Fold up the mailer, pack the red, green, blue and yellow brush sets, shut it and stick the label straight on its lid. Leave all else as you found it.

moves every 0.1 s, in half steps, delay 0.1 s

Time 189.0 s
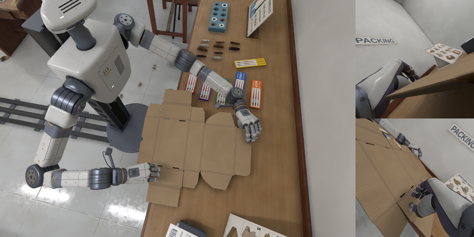C565 R466705281534594505591465522021t515532623i521566625m504570625r488569622l473571609e351695276 L574700317519556419487583554007t516461623i521440625m504438625r488444622l472442609e504684421

R540498534502504459500t500505499i500497499m500497500r500496500l500496500 L495498510497502500500t500509501i500494500m500494500r500489500l501492500
R540498534502504459500t499497502i500500501m500496501 L497498508498502501500t500512501i499492500m500494500r500492500l501492500
R540500534502502459500t500499501i500498500m500496500r500496500l500496500 L498496504500504500500t500515501i499490500m500492500r500491500l500491500
R540500534502502459500t500498501i500498501m500495500 L498498504500504500500t500512500i500495500m500494500r500495500l500493500
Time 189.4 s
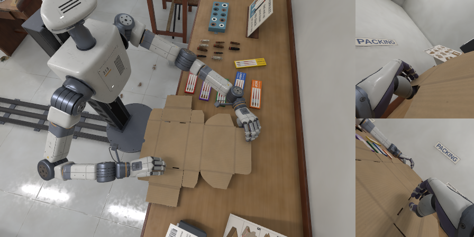C565 R474704288558581505579442520017t515533624i521564625m504566625r488565622l473567609e352707285 L573699318518555418488584553024t515471624i521433625m504431625r488435622l473434609e504686423

R540502537502504459500t500502500i500496500m500495500r500496500l500496500 L498498501500504500500t499511500i500497500m500494500r500494500l500493500
R539504543500504460500t500501500i500498500m500498500 L497498503500504500500t500502500m499500500
R537508550501504467500t501510497i500496498m500498499r500496500l500496500 L496496501500504500500t500500501i500497500m499500500r500495500l500495500
R530510553500502476500t500503500i500496500m500496500 L497498503500504500500
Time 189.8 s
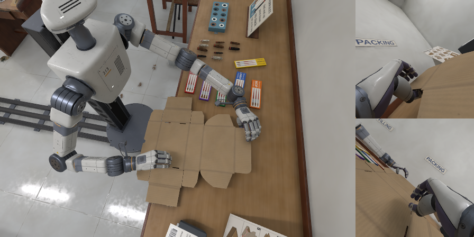C565 R483704295577563504562423518013t515533624i521560625m504561625r488560622l473562609e354717296 L573699319516554418490584553039t515481624i521429625m504426625r488429622l473426609e504685423

R523514560501502486500t500502501r500495500l500495500 L497498500500506500500t500502500i500496500m500497500r500495500l500496500
R514516562m500496501r500495500l500495500 L498498501l500497500
R510514552t500503500i500496500m500495500r500495500l500495500 L497498500500504500500
R504508529t500505500i500495500m500495500r500495500l500496500
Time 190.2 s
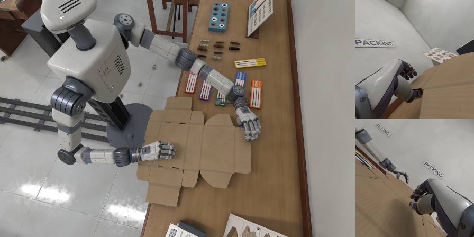C565 R487706307583556503555418517005t515537624i521557625m504557626r488555622l473556609e357724306 L572698319513554417491584554044t515483624i521424625m503424625r488423622l473422609e504684422

Ri500495500m500494500
Rt500504500i500496500
R500500500t500508497i500495498m500497498
Rt502520492i499488495m500494497
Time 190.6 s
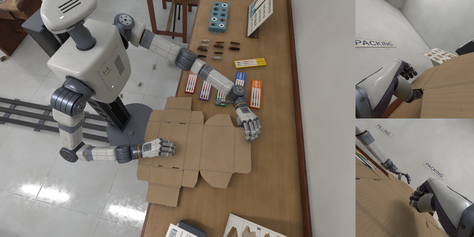C565 R487707309583556503555418517000t515541625i521552626m504551626r488551622l473553609e358726310 L572698319512554417492584554044t515483624i521424625m503424625r488423622l473421609e504683422

Rt503523490i499486495m500494497
Rt502513495i499491497m500497499
Rt500502499i499496499m500499500
Rt500499500i499499499m500501500 L498498501
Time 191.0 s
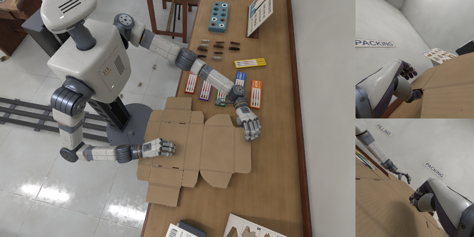C565 R487707309582556503555418517000t514544624i522550626m504549625r488551622l473553609e358726310 L572698319512554417492584554044t515483624i521424625m503424625r488423622l473421609e504683422

Lt500499500
Rt501504499m501500500
Rm500499500
Rm500499500
Rt501504499
Rt501503499i501501500 L500500500
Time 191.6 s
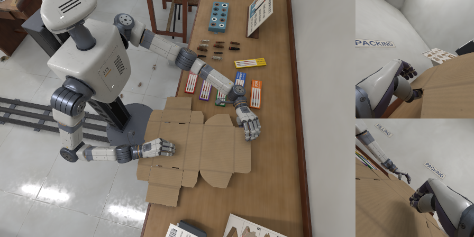C565 R487707309582556503555418517000t514541624i522549625m504550625r488551622l473553609e358726310 L572698319512554417492584554044t515482624i521424625m503424625r488423622l473421609e504684422

hold
R500502500
R500522500
R500544500t500503499e480482477
R500550500e478478471
R499538498e485482473
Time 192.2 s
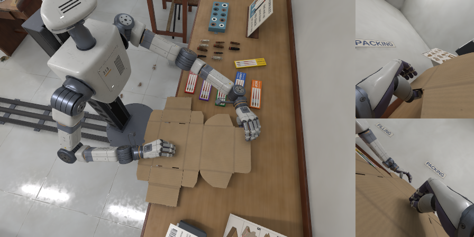C565 R487712309583556503555418517000t514541624i522549625m504550625r488551622l473553609e356724308 L572698319512554417492584554044t515482624i521424625m503424625r488423622l473421609e504684422

R500522500e491488484
R500512500t501504498i500500499m500499499e496496493
Rt502509496i499496498m500496498e499498498
Rt503521489i499489494m501493496e500500500
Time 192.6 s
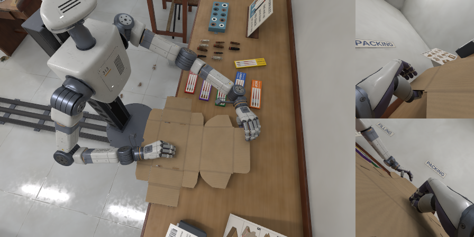C565 R487715309583556503555418517000t513544623i522550626m504551625r488551622l473553609e354722304 L572698319512554417492584554044t515483624i521424625m503424625r488423622l473421609e504684422

Rt505529483i498484491m501490495e500500500
Ri498485492e500502500
Rt503521487i498488494r500496500l500496500e500502500
Rt505518490i504490496m501492496r500501500l500498500 L500500500
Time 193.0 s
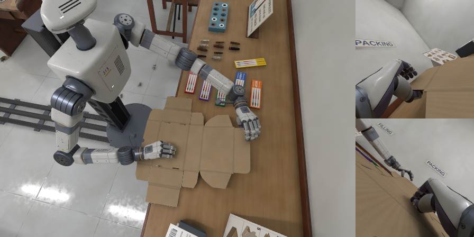C565 R487716309582556503555418517000t509549620i517549624m503552626r488550622l473553609e354722304 L572698319512554417492584554044t515483624i521424625m503424625r488423622l473421609e504684422

R500500500t505516492i502490496m502491496r500497500l500496500
Rt501506498i496497499m501494498
R498500501500498503500t500496503i496499500m501498500
R495492497496498511500t500492505i497501501m501499500
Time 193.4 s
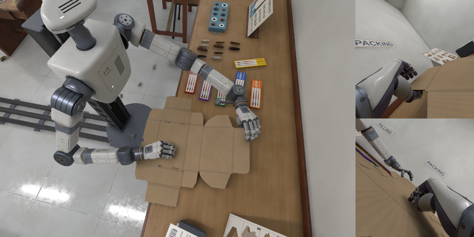C565 R487715309582556503555418517000t515557617i524547624m503548625r488547622l472549610e354722304 L572698319512554417492584554044t515483624i521424625m503424625r488423622l473421609e504684422

R499488493493498519500t501491504
R516494488493500519500t501492504i498498499m500499499 Lt501500501
R542504488495500515500i499498499m500501499r500504500l500504500
R563514488t500490504i499500500m500501500
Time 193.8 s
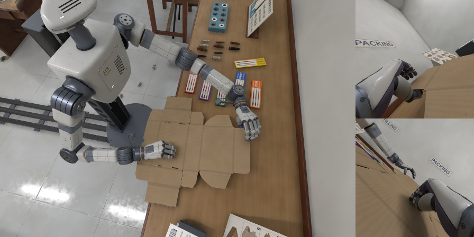C565 R488714307576565502563425520000t514556618i522549625m503548625r488547622l473549610e358725308 L572698319512554417492584554044t515483625i521424625m503424625r488423622l473421609e504684422

R567518489t500489503i500499500r500499500l500499500
R544514493t499489503i500499500l500498500
R519508497i501500500 Lt500499499
Rt498490503
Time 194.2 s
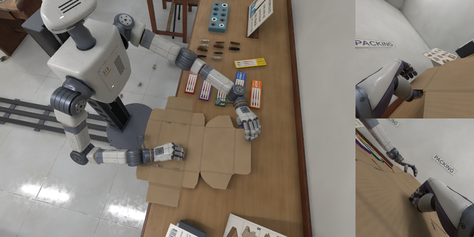C565 R498716306575566502565426521000t514555617i523549625m504548624r488547622l473549610e370728307 L572698319512554417492584554044t515483625i521424625m503424625r488423622l473421609e504684422

Ri501501500m500501501
Ri502501500
R503498500t497489503i501504501m499503501r500502500l500501500
R498484501t497486504i502507502m499506502r500505500l499505500e508504509
R484474509504502502500t496480505i502512503m499511502r500509500l499509500e499506520
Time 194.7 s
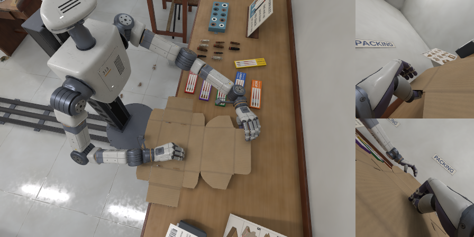C565 R498716306575566502565427521000t514553617i524548625m504547624r488547622l473549609e371729307 L572698319512554417492584554044t515482624i521424625m503424625r488423622l473421609e504684422

R462470520507504502500t496483504i503515503m499510502e478506532
R444480524510504502500t496478504i503515503m499512502r500510500l500508500e459504541
R438490527510504502500t499488502i501510502m500507501l500506500e447502546
R456504519507504502500t501495502i499506501m501505500l501505500e455498534
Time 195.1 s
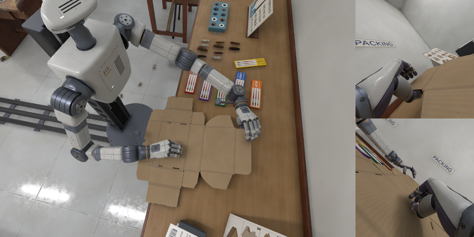C565 R492711309574567503566427517007t511536620i526558628m502557626r488557622l472559609e368730312 L572698319512554417492584554044t515482624i521424625m503424625r488423622l473421609e504683422

R478512511t502499502i498503500m501502500e472496519
R497518503i498503500
R500520500t503500502i499502500
R500518500t504499502i498501499m500500499
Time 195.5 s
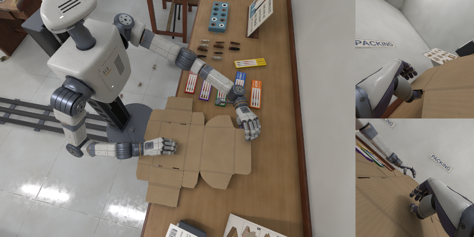C565 R487712311574568503567427513015t511533622i524564628m503562626r488561622l473564609e361729317 L572698319512554417492584554044t515482624i521424625m503424625r488423622l473421609e504683422

Rt504497503
R503508500t505495504i499498498
Rt505493504i499497498
Rt505492503
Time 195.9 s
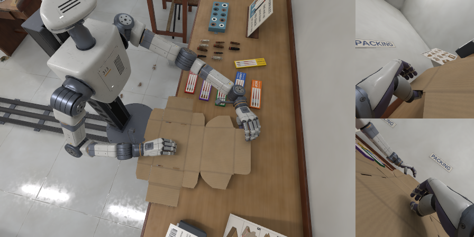C565 R486714311574568503567427513010t514538623i522564627m503562625r488561622l473564609e360729317 L572698319512554417492584554044t515483624i521424625m503424625r488423622l473421609e504683422

Rt505490503i499499499m501500500
R503512500t504489503
R503518503t504488503 Lt500500501
R503522503t504487503
R504526502t503484503
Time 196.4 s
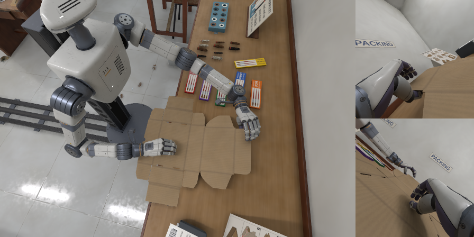C565 R486714311574567503566426513007t516539624i521561625m504562625r488561622l473564609e360729316 L572698319512554417492584554044t515483624i521424625m503424625r488423622l473421609e504683422

R504528502t504482503 Lt501499500
R504532502t504479504
R504502499500500500500t503476504 Lt501498499
R506498500501500502500t503472505
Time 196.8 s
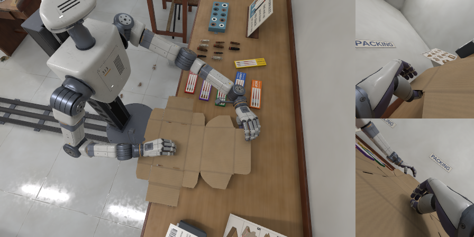C565 R486715311574567503566426513002t515544622i521561625m504562625r488561622l473564609e359728316 L572698319512554417492584554045t514483625i521424625m503424625r488423622l473421609e504683422

Rt503471505
Rt502474504 Lt501499500
Rt502475503
Rt502475503
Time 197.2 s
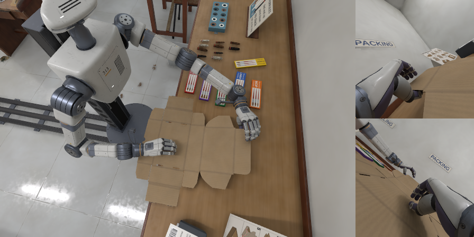C565 R487713311575566503566426513010t517536624i521561625m504562625r488561622l473564609e360729316 L572698319512554417492584554044t515482624i521424625m503424625r488423622l473421609e504683422

R501514502t501474503
R501518502
R501522502500498506500t501474503 L500496500t500502500i500498500m501498500r500498500l500498500
Rt501474502 L493464498500504500500t500503500
Rt500473502 L485424497500508500500t499504500i500497500m500498500r500498500l500498500
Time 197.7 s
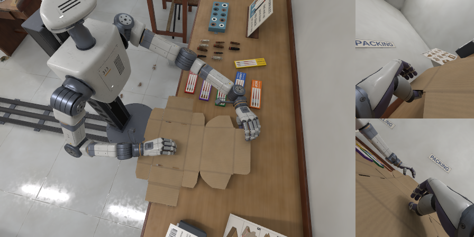C565 R486713311575566503565426513011t516535624i521561625m504562625r488561622l473564609e360729316 L572698319512554417492584554044t516483624i521424625m504423625r488423622l473421609e504683422

R503520500500500503500t500471503 L472394498503514500500
L459390501503518500500t500502500i500497500m500497500r500497500l500497500
Rt500470503 L447396503506520500500t500501500r500498500
L442402503508520501500t500503500i500497500m500496500r500496500l500496500
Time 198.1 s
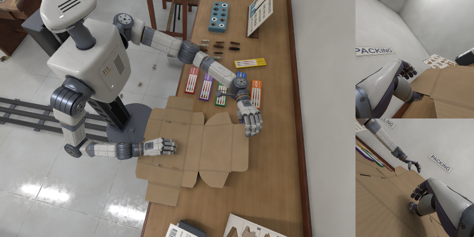C565 R486713311574567503566426513011t515535623i521561625m504562625r488561622l473564609e360729316 L566681319506555417496584555052t515488624i521421625m504421625r488420622l472418609e508677429

Rt500470502 L436406502511518501500
Rt500469502 L430410502511516501500t500504500i500496500m500496500r500495500l500496500
R503522497 L430426502511512501500r500497500
L435444501511508501500t501504500i500495500m500495500r500495500l500497500
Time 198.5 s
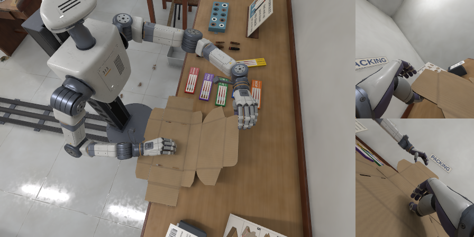C565 R486713311574567503566426513012t515535623i521561625m504562625r488561622l473564609e360729316 L554662320496560420503580560061t514493624i521417625m504417625r488416622l472414609e512665438

L439456500511504501500i500496500r500497500l501499500
L439458500511504498500t501504500i500495500m500495500r500496500l500496499
L439460500511504498500r500497500
Rt500469503 L438462498513504500500t501504500i500495500m500496500r500495500l500495498
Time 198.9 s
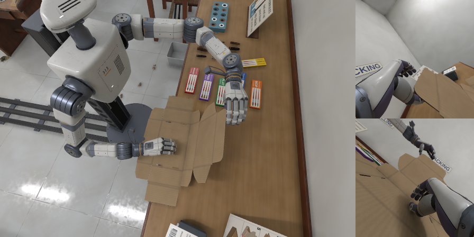C565 R486713311574567503566426513012t515534623i521561625m504562625r488561622l473564609e360729316 L541652321493565425506576565072t514498624i521412625m504411625r488411622l473410609e514655444

L421468497514502501500m500497500
L401476498516500500500t502504500i500495500m500495500r500495500l500496498
L388484499517498498500t502503501
L390488497517496498500
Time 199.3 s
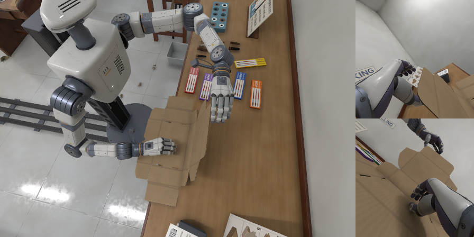C565 R486713311574567503566426513012t515534624i521561625m504562625r488561622l473564609e360729316 L525646322493572431507570571082t515503624i521406625m504407625r488406622l473407608e513641449

L425492496513498500500
L466498497t501499500
Lt501498500
hold
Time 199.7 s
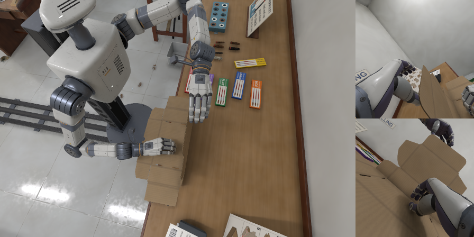C565 R486713311575566504566426513012t515535624i521561625m504562625r488561622l473564609e360729316 L510644322494577437507563577086t515505625i521404625m504404625r488404622l473407608e509624452

Rt500468502 Lt500499500
hold
hold
L506502495
L506504495
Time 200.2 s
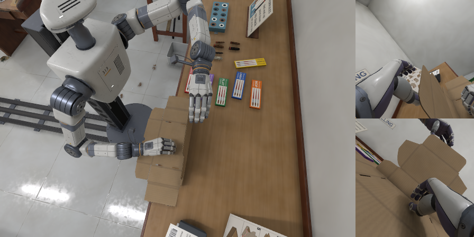C565 R486713311575567503566426513012t515534624i521561625m504562625r488561622l473564609e360729316 L510644322494577437507563577083t515502625i521404625m504404625r488404622l473407608e509624452

hold
hold
R502524499502500493500 L464520492507500499500t500499499i500502500m500502500r500501500l499498499
R500524497504500483500 L423540487514502498500t500496500i500503500r500504500l499500500
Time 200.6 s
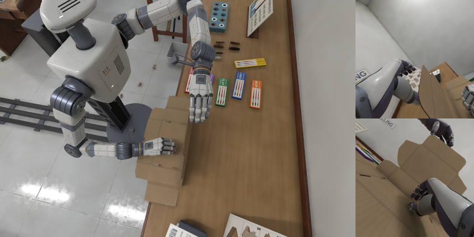C565 R486713311575567503566426513012t515534624i521561625m504562625r488561622l473564609e360729316 L510645322494577437507563577084t515503625i521404625m504404625r488404622l473407608e509625451

R499526496505500485500 L395552485520502499500t501484501i500509501m500505500
L402556487520502499500t501477501i500513501m500507500r500505500l500501500
L426560487517500498500t502470498i500517500m500510500r500504500
L444568485516500500500t502477496i500514499m500510499r500505500l500502500
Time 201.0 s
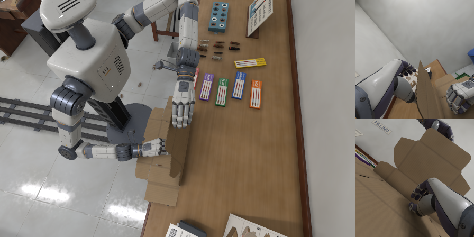C565 R486712311581559505558419511012t516534624i521561625m504562625r488561622l473564609e355726313 L494653320494584445509555583063t514489625i521413626m504409625r488408622l473410609e503610446

L456570483514500498500t500514499i500495499m500501500
L459570480514500498500t500522501i500493500m500501501r500506500l499502500
L467570481514500498500t500526501i500492500m500499501r500503500l500503500e483488441
L476574481513500500500t501514499i500499500m500502500r500503500l499501499e493504443
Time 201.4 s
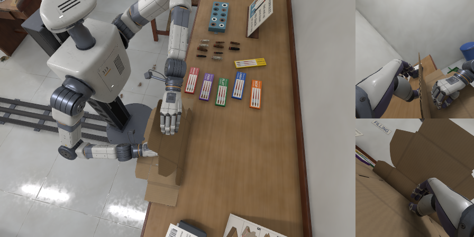C565 R486712311581559505558419511013t516534624i521561625m504562625r488561622l473564609e355726313 L484666318495589454509546588053t514485624i521418626m504416625r488414622l474416611e497601435

Rt499469502 L483578483513500500500i500501500l499496498e497512444
L486576483511500498500t501503500l498495498e494512444
L491550487507500499500t501499501l499495498e496508464
Rt499480503 L496526493t503498501l499496498e498506483
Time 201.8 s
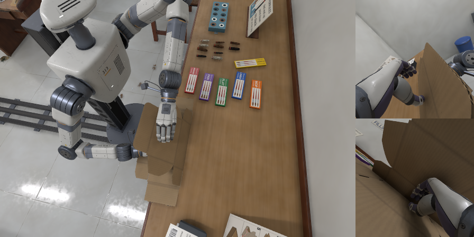C565 R486713311581559505558419511011t516534624i521561625m504560625r488561622l473564609e355725313 L479679315496592461510539592065t513497623i521417626m504417625r488417622l474419611e496602425

Rt500496501i500497499m499500500 Lt504496501l499496498e502504496
Rt500504499i500495499m500499500 Lt505495500l499496498
Rt501504499i500495499 Lt504494500l499496498
Rt500499501i500498500 Lt504495500l499496498
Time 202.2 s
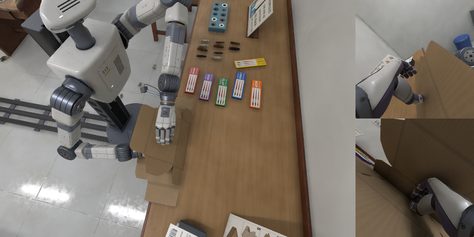C565 R485714311580559505559420511003t515541622i521558624m504559625r488561622l473564609e355725312 L479682315496593463510537592062t514494624i521418626m504417625r488417622l474419611e495603422

Rt500495502i500501500m500501500 Lt503496500l499496498
Rt499493502i500502500 L501476507496500501500t501496500i500501500m500501500r500503500l499499498
Rt500492503 L505438522493498501500t500489499i500506499m500504499
Rt499491503i500502501m500501501 L519406534489498502500t500481498i500511499m500506499r500505500l499503498
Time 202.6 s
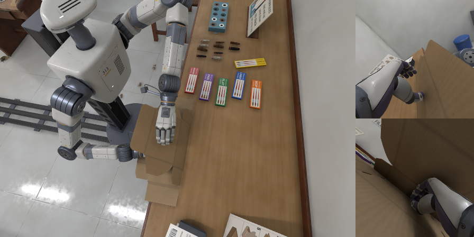C565 R486715311580560505559420511000t516544621i521558624m504559625r488561622l473564609e355725312 L479682315496593462510538592056t516489624i521418626m504418625r488417622l473417611e495603423

Rt499486504i500503501m500502501 L535402538486498502500t502471494i500517498m500510499
Rt499484504 L551416535486496502500i500514498m500510499r500505500l500504500
Rt499483504 L541446523t499511503i500496501m500501501
Rt499481504 L519478510496498501500t498523505
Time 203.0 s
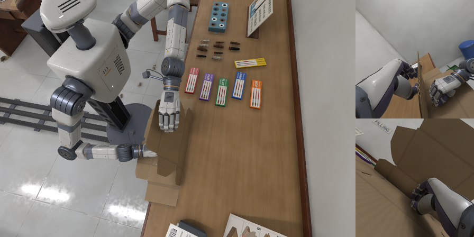C565 R486714311580559505559420511004t515542622i521561625m504561626r488561622l473564609e355725312 L484664321496589454508546588015t517461619i521435624m504428624r488423622l472421609e496599439

Rt499480504 L502498499t498526504
Rt499479505 Lt500517501m500499500
R500510500498500501500t499477505
R500502500500500500500t499476505 L502500499
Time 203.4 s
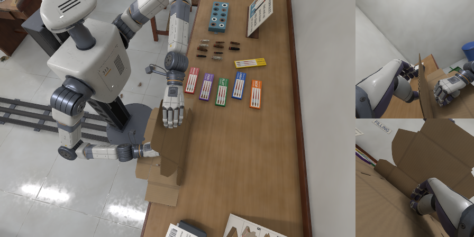C565 R486714311580559505558420511005t516541622i521561625m504561626r488561622l473564609e355725312 L487661323496588452507548588046t514486625i521426625m504425625r488425622l473423609e496600442

Rt499475504 Lt501500500
R500506497t499475503 Lt501498500
Rt499476503 Lt501496500
Rt499476502 Lt501495500
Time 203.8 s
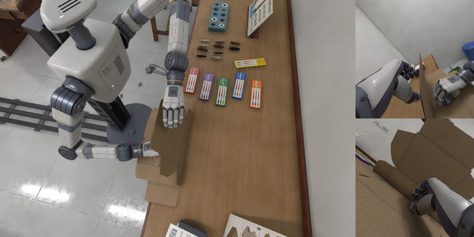C565 R486713311581559505558419511010t515536624i521561625m504561626r488561622l473564609e355725312 L487661323496588453507548588049t514490625i521425625m504425625r488425622l473423609e496600442

Rt499476502 Lt501494500
Rt499476502 L507494502t501494500
R500518497t499475503 L522476510494498500500t501495500
R500522497 L545458519490498501500t500498500i500501500r500503500l500503500
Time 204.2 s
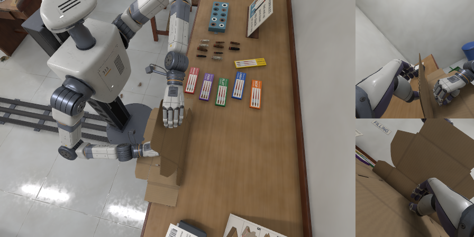C565 R486713311581558505558419511012t515534624i521561625m504561626r488561622l473564609e355725312 L487661323496588453507548588043t515483625i521425625m504425625r488425622l473423609e496600442

L570452526487496500500t500492498i500505499m500503499
Rt498474502 L591458529486494502500t501484497i500510498m500505499r500504500l500504500
Rt498473502 L606470531486490502500t502475493i500514497m500508498
Rt498472502 L611482531486490502500t502479494i500512498m500507499r500503500l500503500
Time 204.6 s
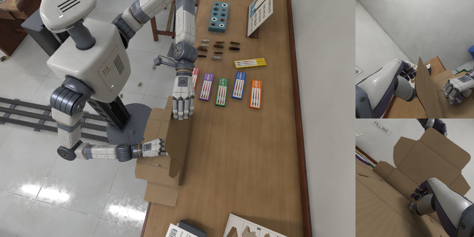C565 R486713311581558505557419511010t516536624i521561625m504561626r488561622l473564609e355725312 L498652327497584446505554584030t515474623i521431624m504428624r488428622l473426609e500605453

Rt498471502 L614490537487488500500t501486495i499509498m500507499
Rt497470502 L610500545492486499500t500498500i500504500r500504500l500504500
L602508560494482500500t498518507i500492503m500499502
Rt497469503 L581522573494480500500t498517506m500496502r500504500l500504500
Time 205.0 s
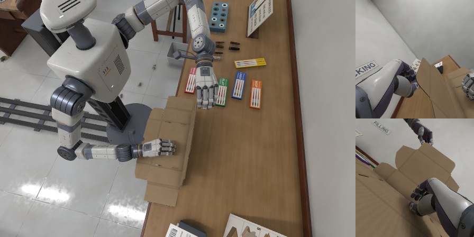C565 R486713311581558505557419511011t516535623i521561625m504561626r488561622l473564609e355725312 L520649335501579439498561579000t517454618i520443623m504437623r488431622l473429609e505617462

L553542586487476498500t499512504i500495502m500499502
Rt497468503 L524558595478476496500t500502501m500499500r500503500l500503500
Rt497468502 L507570600472476495500t501493499i500504499m500502499
L500576598474476494500t500499500i500501500m500501500r500503500l500503500
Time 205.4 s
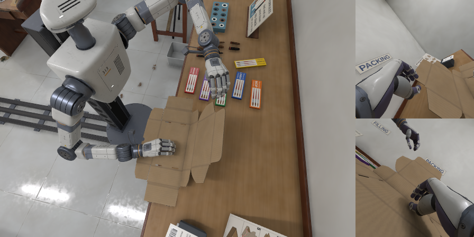C565 R486713311581558505557419511011t515535624i521561625m504561626r488561622l473564609e355725312 L531655351512574433488568573021t515470624i521435626m504434625r488436622l472433609e503628478

Rt497467501 L496584588479474494500t501491497i500506498m500503499
L496592566489474499500t500500501i500503501m500504501r500502500l500503500e460588564
Re498496494 L497600534505476506500m500504500e484522522
R503520497498500507500t498468502 L497606503520478514500t499504502i500498501m500501501r500502500
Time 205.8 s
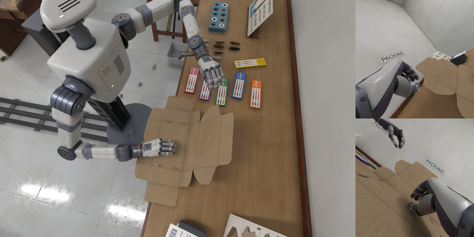C565 R486713311581558505557419511012t515534624i521561625m504561626r488561622l473564609e355725312 L531670368526563427479578559010t516463623i521440625m504437625r488438622l472437609e495651497

R506520498496498517500 L498604483530480516500t500495499i500503499m500502500
R507520499495498525500 L500600476534482518500t500499500i500501500m500502500l500501500
R509520498493500532500 L503598473537482518500t500497499i500503499m500501499
R509520498495500534500 L503596473537482518500t500501501i501500500m500501500e544440404
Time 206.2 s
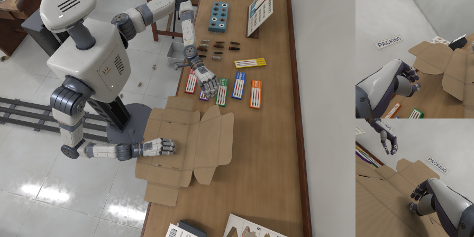C565 R486713311577564504563423513012t515534624i521561625m504561626r488561622l473564609e359727315 L531690368529576441464565566008t515463624i521442625m504440625r488440622l472438609e500645490

R509520498495500534500t499469502 L502596472537482518500e542454398
R507522496496500530500 L503582476531484515500i500499500e532478414
R505522496497500521500t500469502 L501550483519490510500
L500520494508496503500
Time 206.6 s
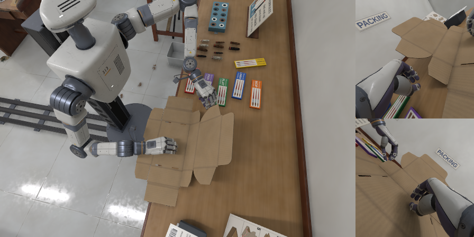C565 R487713312564577502576437515011t514535624i521561625m504561626r488561622l473564609e368730316 L531708364524590463449544574008t515464625i521442625m504441625r488440622l472439609e507637473

Rt500469502
hold
hold
hold
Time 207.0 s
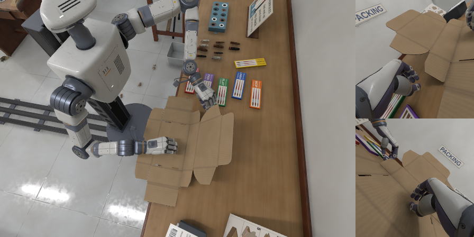C565 R487713311561579501578439515011t515535623i521561625m504561626r488561622l473564609e370731315 L531711364524591467447541574008t515464625i521442625m504441625r488440622l472439609e508637470

Rt500468503 L500500497
hold
L500500497
Rt501468503
L500500497
Rt501467503
hold
L493504485494506508500
L482506473487514519500
Rt501467503 L477508464482520526500
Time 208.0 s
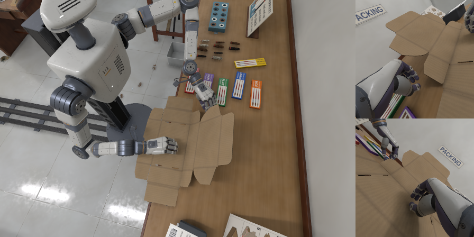C565 R487713311561579501578439515011t515535623i521561625m504561626r488561622l473564609e370731315 L529711362520591464448541575008t515464625i521442625m504441625r488440622l472439609e508637470

L476504463481522527500
L465496478486508515500
L449484499490490498500
L436476508497476484500e498512504
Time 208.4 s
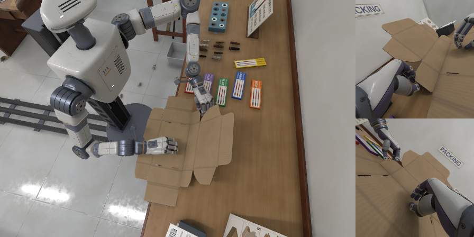C565 R488713311561579501578439515012t515535623i521561625m504561626r488561622l473564609e370731315 L523711356505589454449542575008t515464625i521441625m504441625r488440622l472439609e509644472

L430474502503472479500
L433474484507472481500
Rt502468503 L439476468511472485500i500501501
Rt502469503 L445476458514472488500e523476377
